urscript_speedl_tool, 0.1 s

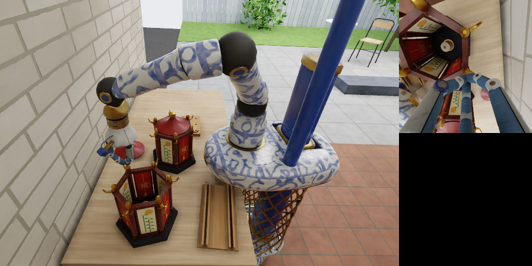R -216 527 539, 0 100 2, -70 -1 71, 0, tips 0 -4 147, 9 6 147, -7 6 148. Base. Camera 765, 3 60 80, 100 -4 0

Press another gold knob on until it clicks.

speedl(in_tool([0.002, 0.002, -0.001, 0.00, 0.00, 0.00]), a=5)
rq_move(255)
set_thumb([0.000, 0.000, 0.000])
set_index([0.000, 0.000, 0.000])
set_middle([0.001, 0.014, 0.001])
set_base([0.000, 0.000, 0.00])
